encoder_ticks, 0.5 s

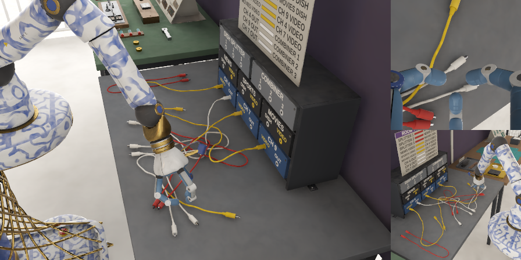R joints 32 46 -5 103 100 -14 -11, 490 -397 869, 20 -51 -84, -63 -72 28, 29, tips 0 -22 133, 20 11 133, -19 11 133. Torso joints 571. Base. Camera 318 -1067 1628, 23 76 -60, 96 -29 -1
2409,2574,1993,3220,3184,1883,1924,29,0,-22,133,20,11,133,-19,11,133,571,0,0,2048

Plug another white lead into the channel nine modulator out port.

2447,2536,2044,3226,3250,1846,1832,29,0,-22,133,20,12,133,-20,11,133,572,0,0,2048
